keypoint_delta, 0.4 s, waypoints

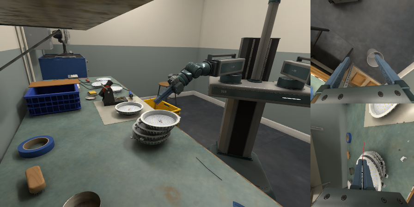R 16 250 704, -73 56 -39, 49 83 26, 2. L 613 356 257, 0 100 0, 96 0 -29, 80. Camera 397, 1 35 94, 100 -3 0

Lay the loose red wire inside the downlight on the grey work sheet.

R397514599516528511526531516 L500500500500500500500500500
